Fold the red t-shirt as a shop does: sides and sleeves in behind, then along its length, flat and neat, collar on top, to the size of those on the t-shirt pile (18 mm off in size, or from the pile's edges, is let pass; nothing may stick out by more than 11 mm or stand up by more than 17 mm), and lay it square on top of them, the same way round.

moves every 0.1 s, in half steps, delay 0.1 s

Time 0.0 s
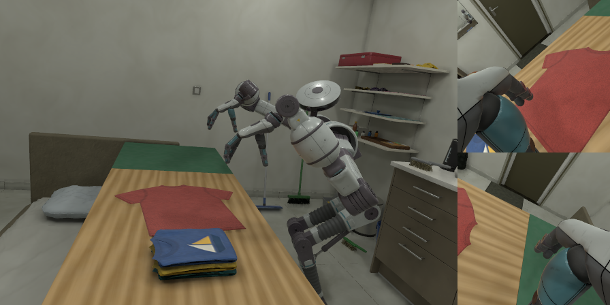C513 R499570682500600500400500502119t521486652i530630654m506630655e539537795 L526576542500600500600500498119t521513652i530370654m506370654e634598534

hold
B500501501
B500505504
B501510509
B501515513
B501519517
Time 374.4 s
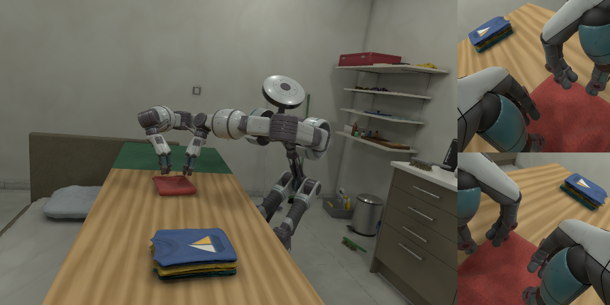C513 R436617615508598521554513417025t521535653i530581654m506581654e434574734 L461617624482598512496487599025t521464653i530419655m506419655e564548585

R532504436510496497500 L514504432505492509500
R531506437510498497500 L513506433506492510500
R530510439510498497500e523492423 L512506436506492510500
R529510446510496497500 L508510445505494509500e541526475
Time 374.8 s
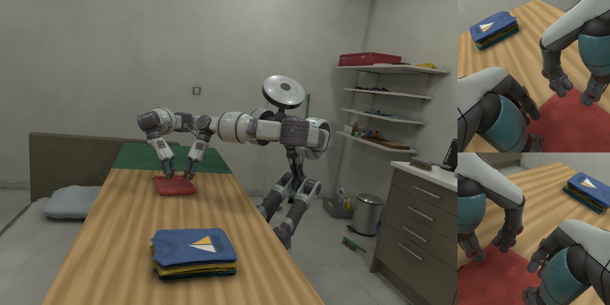C513 R442618602510596528556517419025t521535653i530581654m506581654e438574717 L464618610475596515491483598025t521464653i530419655m506419655e575550577

R525510456508496498500 L507512452504494507500e536528478
R521512465505498497500 L505514460502496508500e525528483
R517522474503498498500 L503518469503496505500e520524486
R512522481 L498522476e514512492
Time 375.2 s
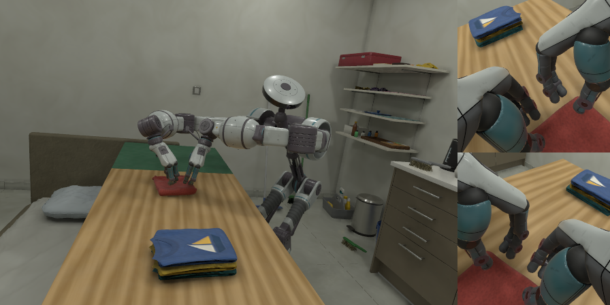C513 R448621593512594533558520421025t521535653i530581654m506581654e443573704 L465621600470594516489480597025t521464653i530419655m506419655e582556573

R512528489 L498528485e509512495
R506520494500500500500 L501520493e505510497
R503512498 L501510497
hold
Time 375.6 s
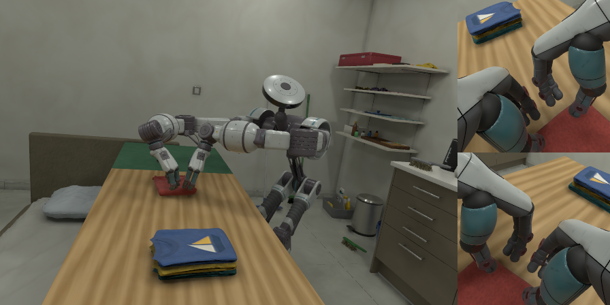C513 R449625591512593534559521422025t521535653i530581654m506581654e444575701 L465625598469594517488479597025t521464653i530419655m506419655e584558572

L500500500
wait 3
R500498500
hold
hold
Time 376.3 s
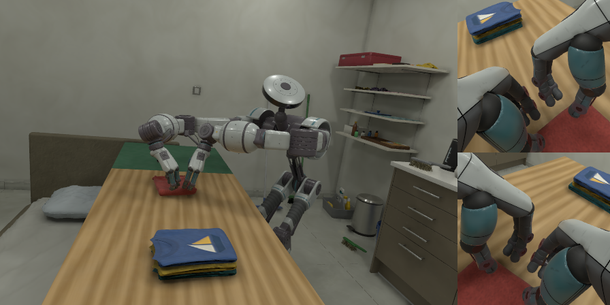C513 R450625591512593533559521422025t521535653i530581654m506581654e444575701 L465625597469594516488479597025t521464653i530419655m506419655e584558572

hold
R499504503 L498504501
R500510504 L497510502
R501514506 L496514505
R501516506 L496516505
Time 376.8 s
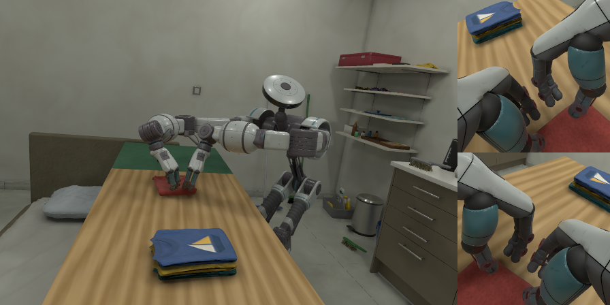C513 R450625592512594533559521422025t521535653i530581654m506581654e444575702 L464626598469594516488479597025t521464653i530419655m506419655e583559572

R501518506 L497518502
R500520504 L498520501
R501522502 L498522501
R500522500 L499522503
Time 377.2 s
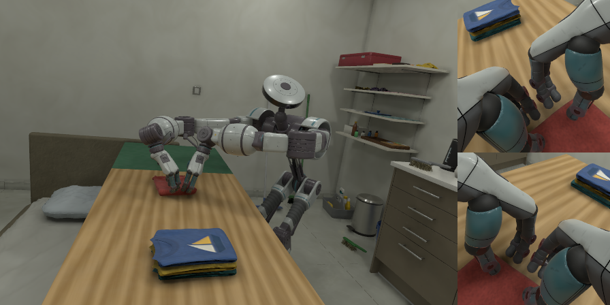C513 R450629593512594533559521422025t521535653i530581654m506581654e443577703 L464629598469594516488479597025t521464653i530419655m506419655e582561572

R500520500 L500520500
R500518500 L500516500
R500514500 L500514500
R500512500 L500512500e502498499
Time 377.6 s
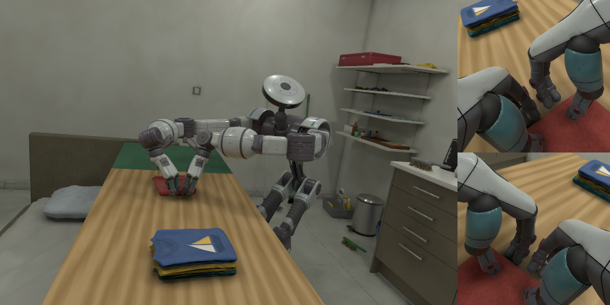C513 R450633593512593533559521422025t521535653i530581654m506581654e444579703 L464633598469594516488479597025t521464653i530419655m506419655e582564572

L500508500
R500504500 Lt500501500
Lm500499500
hold
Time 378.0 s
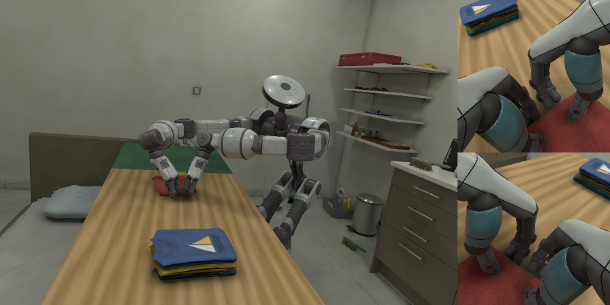C513 R450635593512594533559521422025t521535653i530581654m506581654e444580703 L464635598469594516488479597025t521465653i530419655m506420654e582563572

Lt501501500
hold
hold
Lm500498501
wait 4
R498502501t500502500i500498500m500498500 L499504503t500498500i500504500m500501501
R499502503t500505500i500495500m500496500 Lt500495500i500506500m500504501
R498504504m500496500 L498506505i500506500
R498504505t500504500i500495500m500496500 L497506506t499495500i500507500m500505500
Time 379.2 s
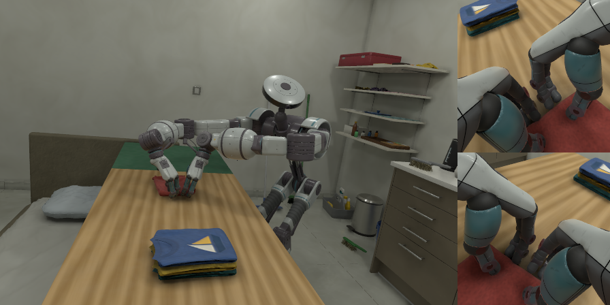C513 R450635593512594533559521422021t521537653i530579655m506579654e444580703 L464635598469594516488479597021t522463653i530422655m506422654e582563572

R497504506t500504500i500495500m500496500 Lt499495500i500507500m500505500
Rt500504500i500495500m500496500 L498504505t500495500i500507499m500504500
R498502504t500504500i500495500m500495500 L498504505t500495500i500507499m500505500
R498502504t500504500i500495500m500495500 L498504505t500494499i500507499m500505500
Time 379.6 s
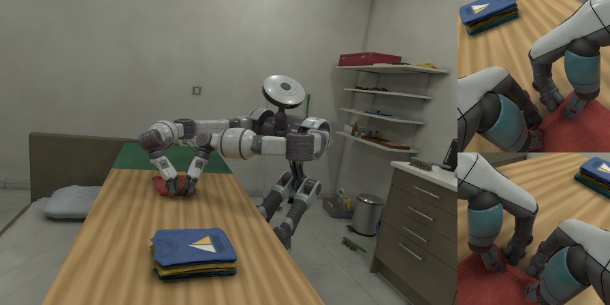C513 R449635594512594533559521422011t521542653i530573655m506574654e443581704 L463635599469594516488479597009t521458654i530430655m506428654e581564572

R498502504t500505500i500494500m500495500 L498504504t500494500m500505500
Rt500506500i500494500m500495500 Lt500495499i500507499m500505500
Rt500507499i500493499m500494499 Lt500498499i500502499m500506499
Rt500502499i500492498m500494499 Lm500506499
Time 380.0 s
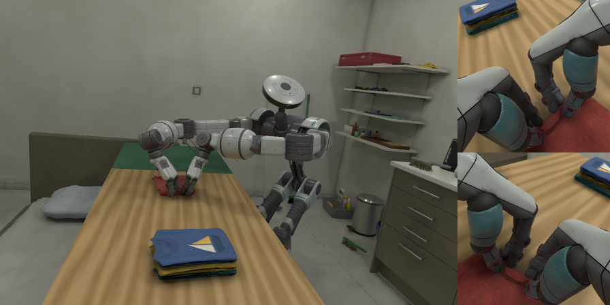C513 R449635595512594533559521422005t521543654i530568656m506569655e443581705 L463635600469594516488479597003t522457654i530434656m506432655e580564573

Ri500496499m500493499 Lm500507499
Rt501513496i499493497m501497498 Lt501483495i499511496m500504497
Rt502527492i499485494m501494496 Lt502470490i499519493m501507495
Rt504538485i498478490m501490494 Lt504461484i498525489m501510493
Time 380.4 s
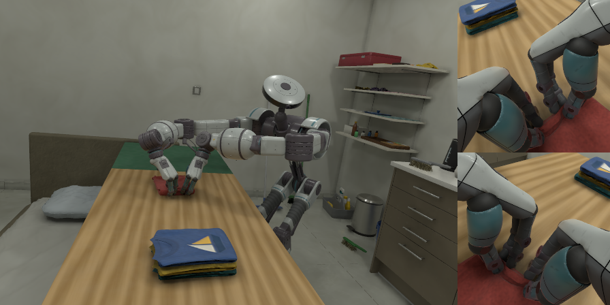C513 R449635595512593533559521422003t521541654i530565655m506566655e443581705 L463635600469594516488479597001t522457654i530435655m506436655e580564573

Rt504540482i498475488m501488493
Lm500512494
Rt504540483 L500504500
Li497525488m501512494
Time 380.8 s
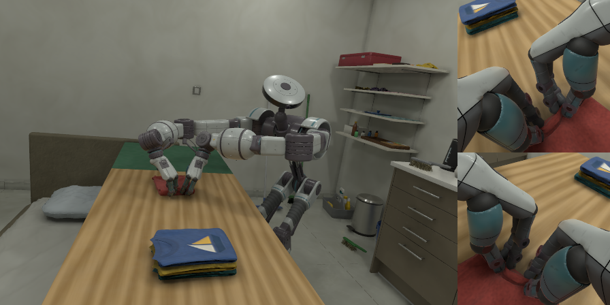C513 R449635595512593534559521422002t521544654i530566655m506567655e443581705 L463635600469594516488479597000t522455654i531436655m505435654e580564573

Lt504462483m502512494
hold
Ri499474488 L500504500500500500500t504462483
hold
R500498500503500501500 L502502499503500501500
R500494500506500503500 L502496499505500502500
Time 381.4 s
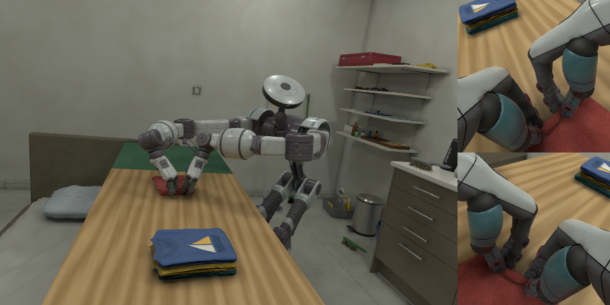C513 R449635595512593534559521422002t521545654i529566656m507568655e443581705 L463635600468593516488479597000t522455654i530436655m505436654e580564573

R499488498509500504500 L502490499509500504500
R499482498513500506500 L500482500515500505500
R500476500517500506500m500487494 L500480500517500506500
R500474500518500508500 L500478500520500507500
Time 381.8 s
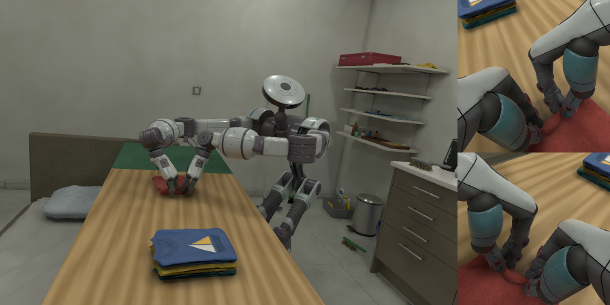C513 R449632595509591541558529424002t521545654i529566656m507567655e444578702 L463632601465591524488471595000t521454654i530436655m505436654e583565571

R499476498521500509500 L502476499521500509500
R499478498524500509500 L502476499521500509500
R501478497523500508500e524468454 L502480499521500509500e530508488
R501482497521500509500 L500484500521500509500i499526488e526508490
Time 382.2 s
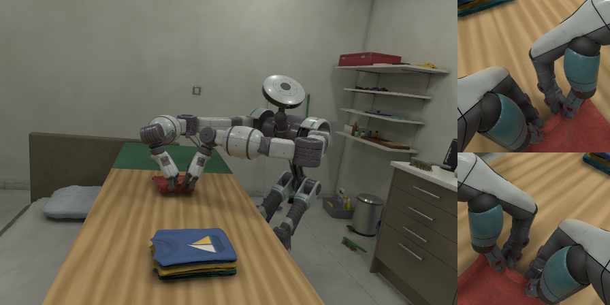C513 R449627596504584554556543429001t521544654i529565655m506567655e448573694 L462627601460584536490457590000t521454654i530436655m505437654e589567569

R499482498518500508500 L500486500518500508500
R502486499516500507500 L500486500515502505500
R500492500 L501492502511502503500i499526488m501511494
R500498500504498502500 L500496500
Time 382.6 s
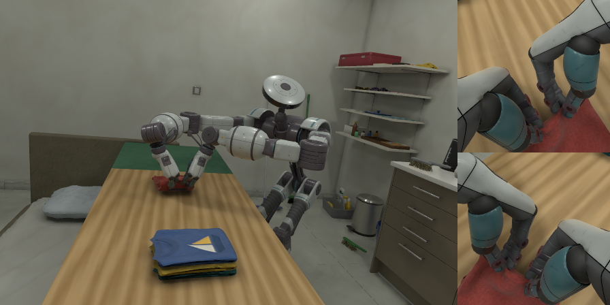C513 R449624596500577564553554435001t521544654i529565655m506567655e452568687 L462624601456578546493447584000t521454654i529436655m505437654e594569567

hold
Lt505462483
Li498526488
hold
hold
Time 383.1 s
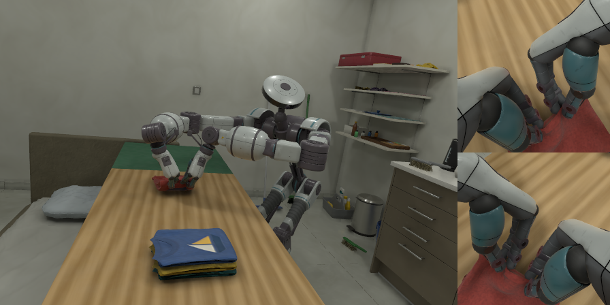C513 R449624596499577564553555435001t521544654i529565655m506567655e453568686 L462624601456577547493445583000t521454654i530437655m504438654e594570567

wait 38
Lt505463484i498523489m502509495
Lt503479491i499509495m502499498
Lt501504498i500488500m501486500
Lt501518500i499478501m501481501
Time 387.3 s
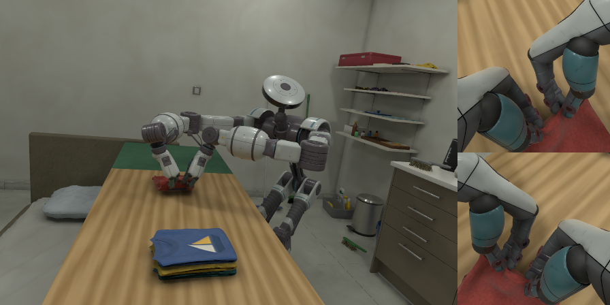C513 R449624596499577564553555435001t521544654i529565655m506567655e453568686 L462624601456577547493445583000t521453653i530435655m505434654e594570567

Lt501522501i499476499m501482500
Lt500516501i500484499m501486500
Lt500505500i500495499m500493500
hold
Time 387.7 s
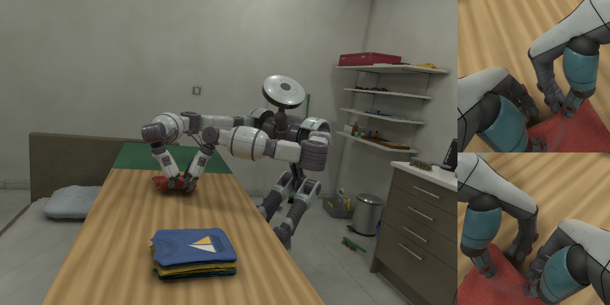C513 R449624596499577564553555435001t521544654i529565655m506567655e453568686 L462624601456577547493445583041t522473653i530411654m506413654e594570567

hold
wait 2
L500502500503500501500
L501502502504500502500
L501502502505500502500
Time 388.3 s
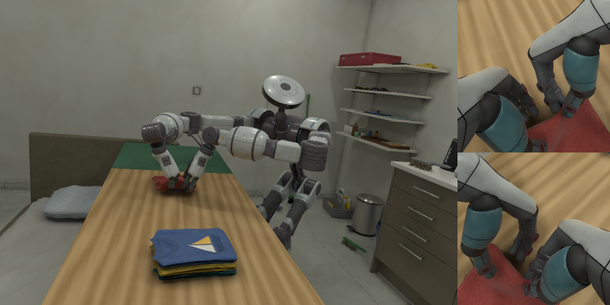C513 R449624596499577564553554435001t521544654i529565655m506567655e453568686 L462624602456576548494444583041t522473653i530412654m506412654e595570567

L501502502505500502500
L498504501505500502500
L498504501504500502500
L498506501504500502500
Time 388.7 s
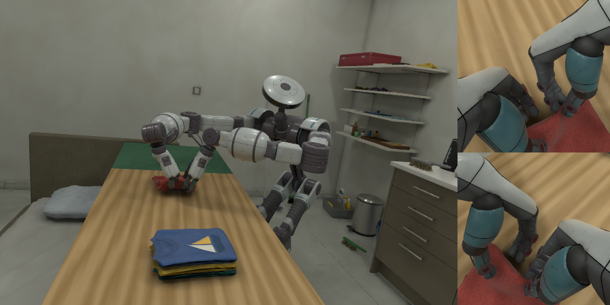C513 R449624596499577564553555435001t521544654i529565655m506567655e453568686 L462625602455574550494441581041t522473653i530412654m506412654e596572566

L499506503505500502500
L500510504508500502500
L498510505509500504500
L498514505509500504500
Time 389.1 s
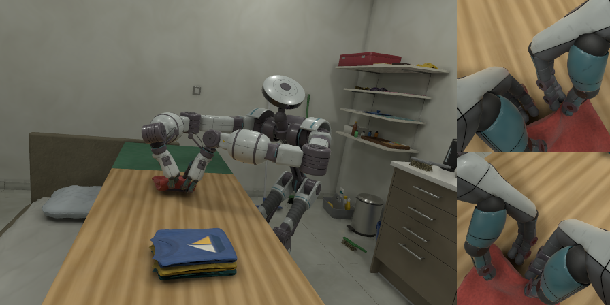C513 R449624596499577564553554435001t521544654i529565655m506567655e453568686 L462626603454571553495438578041t522473653i530412654m506412654e597574566

L497512506509500504500
L496512509509500504500
L495512512508500502500
L495512512506500503500
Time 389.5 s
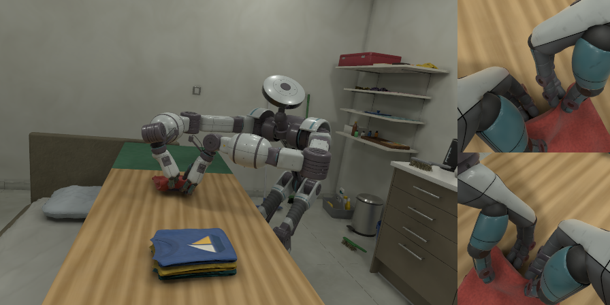C513 R449624596499577564553555435001t521544654i529565655m506567655e453568686 L461628605452566558497433574041t522473653i530412654m506412654e598578566

L495510512506498503500
L497508511
L498506508503500501500
L498504505
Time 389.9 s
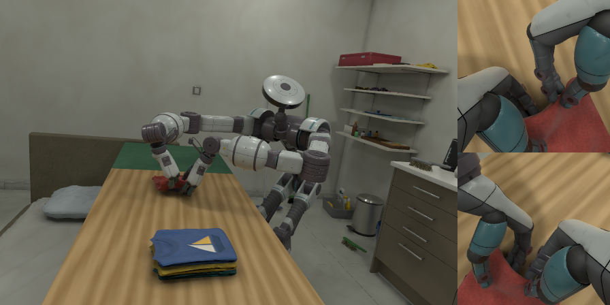C513 R449624596499577564553555435001t521544654i529565655m506567655e453568686 L460630607450563560498430572040t522473653i530412654m506412654e598580566

hold
Lm500499501
hold
Lt500497500i500501500m500501500
Lt500495500i500504500m500505500
L498502504
Lt500496500i500504500m500504500
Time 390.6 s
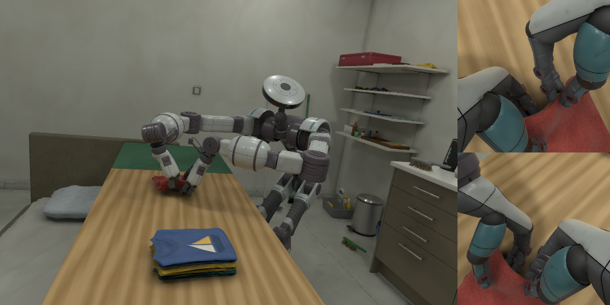C513 R449624596499577564553555435001t521544654i529565655m506567655e453568686 L460630607451563560498430572036t522470653i530413654m506415654e598581566

Lt500497500i500504500m500505500
Lt499497500i500504500
Lt499496500i500504500m500504500
Lt500496500i500504500m500505500
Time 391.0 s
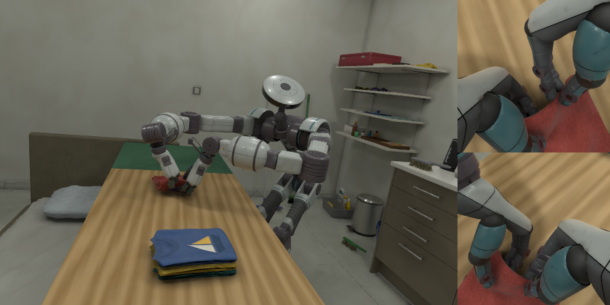C513 R449624596499577564553555435001t521544654i529565655m506567655e453568686 L460630608451563560498430572026t522466653i530418654m506421654e597581566

Lt500496500i500504500m500505500
Lt500496500i500504500m500505500
Lt500496500i500504500m500505500
Lt500496500i500504500m500505500
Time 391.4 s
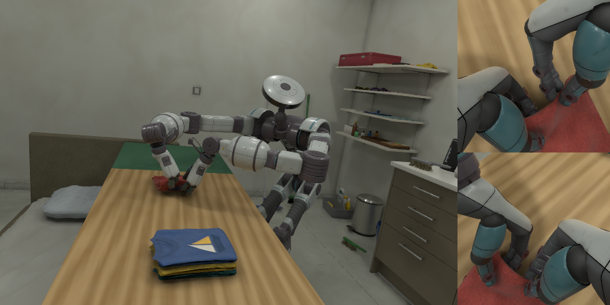C513 R449624596499577564553555435001t521544654i529565655m506567655e453568686 L460630608451563560498430572016t521461653i530423654m506426654e597581566

Lt500496500i500505500m500505500
Lt500495500i500505500m500505500
Lt500495500i500506500m500506500
Lt500494499i500506499m500506499
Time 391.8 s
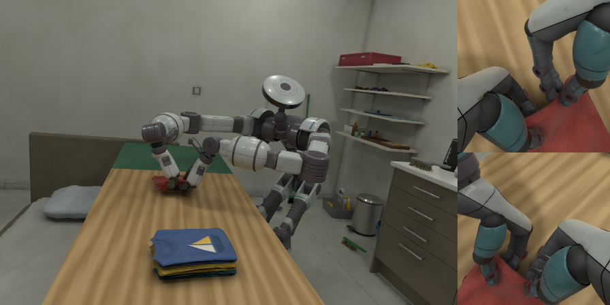C513 R449624596499577564553555435001t521544654i529565655m506567655e453568686 L460630608451563560498430572008t522458654i530428655m506431655e597581566

Lt500498499i500507499m500507499
Li500508499
Lm500503498
Li500508499m500501498
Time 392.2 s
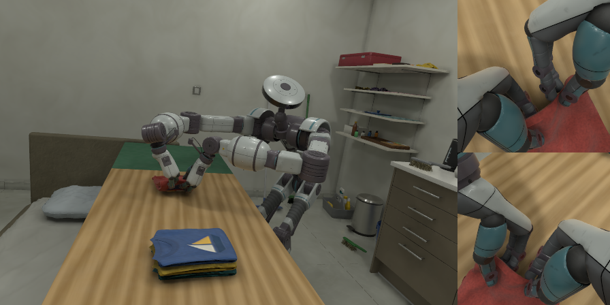C513 R449624596499577564553555435001t521544654i529565655m506567655e453568686 L460630608451563560498430572006t521460654i530432656m506435656e597581566

Lt501485496i500508497m500506497
Lt503472491i499516493m501511495
Lt504461485i498522489m502515493
Lt505461484i498523489
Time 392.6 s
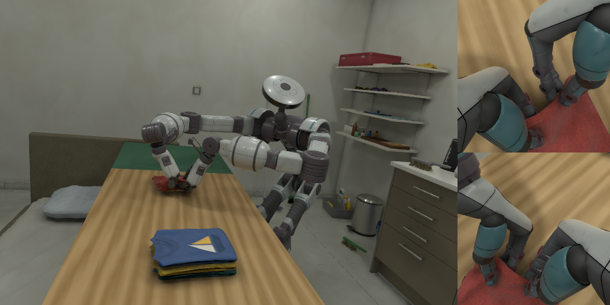C513 R449624596499577564553555435001t521544654i529565655m506567655e453568686 L460630608451563560498430572004t521459654i530435655m505436655e597581566

Lm500516492
hold
L499500503t504461484
Li497524489m504513493
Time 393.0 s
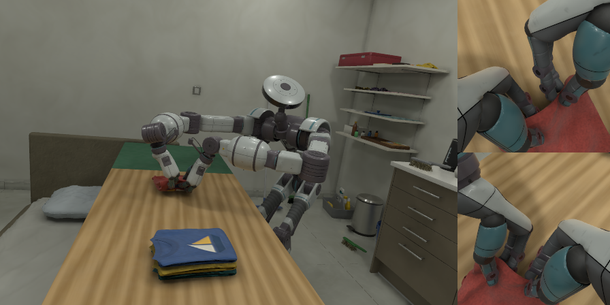C513 R449624596499577564553555435001t521544654i529565655m506567655e453568686 L460630608451563560498430571001t522458654i532435655m503438655e597581566

L499500503
L499500503t504461483
hold
Li500526488
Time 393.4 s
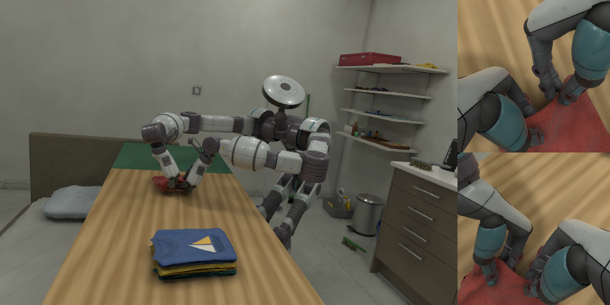C513 R449624596499577564553555435001t521544654i529565655m506567655e453568686 L460630608451563560498430572001t521458654i529435655m503438655e597581566

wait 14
Rt504530488i500484493m501494496
Rt502506496i501504499m500508499
Rt501487499i501520500m500518500
Rt500483499i500521499m500516499
Rt500483500i500517499m500513500
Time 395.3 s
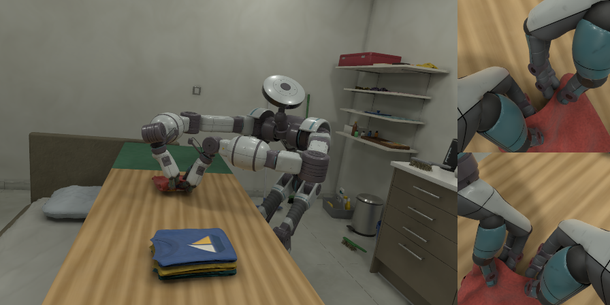C513 R449624596499577564553555435009t522544652i530572655m506576654e453568686 L460630608451563560498430572001t521458654i529435655m503438655e597581566

Rt500493500i500506499m500505500 L500498500
Ri500501500
Rt500500501
R500500500503500501500
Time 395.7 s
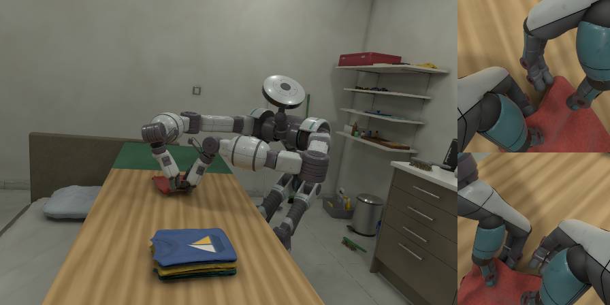C513 R449624596499577564553555435039t521528653i530588654m506588654e453568686 L460630608451563560498430572001t521458654i529435655m503438655e597581566

R498502501t500501500
R500504500505500502500
R498504501505500502500
R500504500505500502500
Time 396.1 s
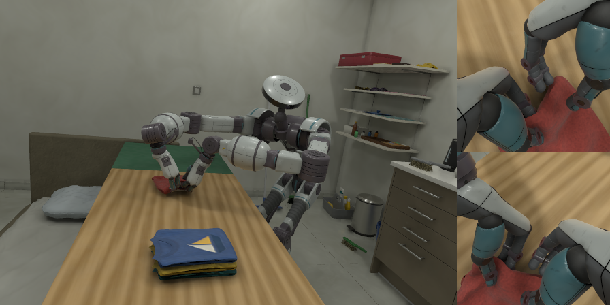C513 R448624596499575566553556436038t522529653i530587654m506588654e453568684 L460630608451563560498430572001t521458654i529435655m503438655e597581566

R500504500504500502500
R501506502504500502500
R499506503505500502500
R498508504508500502500
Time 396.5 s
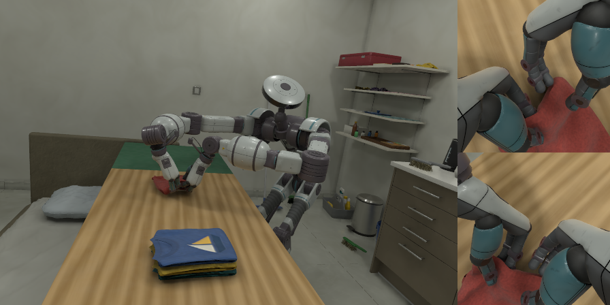C513 R448625596498573568552559438038t522529653i530587654m506588654e455568683 L460630608451563560498430572001t521458654i529435655m503438655e597581566

R498512505509500504500
R498512505509500504500
R498512508509500504500
R496512509509500504500
